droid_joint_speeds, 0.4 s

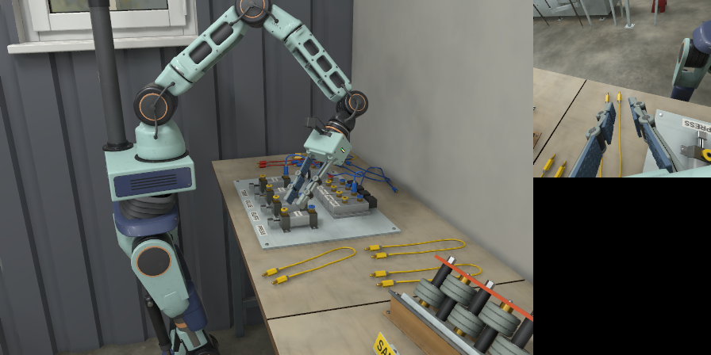R joints 16 44 -14 97 -27 73 143, 307 -314 1011, -67 -28 -69, -40 92 1, 28. Torso joints 439. Base. Camera -121 -1340 1454, 31 89 -33, 94 -33 -3

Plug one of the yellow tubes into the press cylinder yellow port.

[0.41, 0.49, -0.06, -0.50, 0.14, -0.04, -0.10, 0.80, -0.003, 0.000, 0.000, 0.000]
